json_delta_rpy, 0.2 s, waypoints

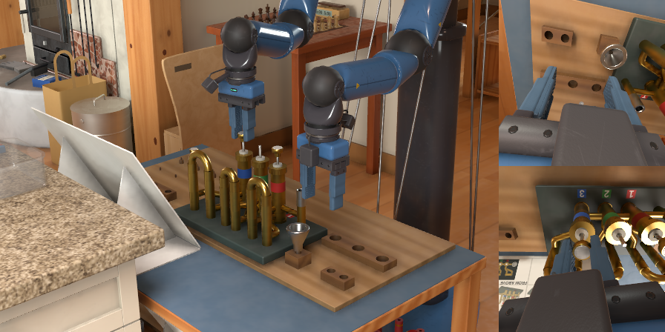R 549 2 213, -1 0 -100, -19 98 0, 23. L 611 308 174, 1 0 -100, 0 -100 0, 64. Base. Camera 1668 1336 829, -60 -71 -37, -75 66 -3

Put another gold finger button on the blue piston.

{"right": {"position": {"x": 0.0, "y": 0.0, "z": -4.0}, "rotation": {"roll": 0.0, "pitch": -0.1, "yaw": 0.0}, "grip": 0.01}, "left": {"position": {"x": 0.4, "y": -0.7, "z": -0.8}, "rotation": {"roll": 0.0, "pitch": 0.2, "yaw": -0.7}}, "base": {"forward": 0.4, "left": 0.4, "turn_left": 0.0}}
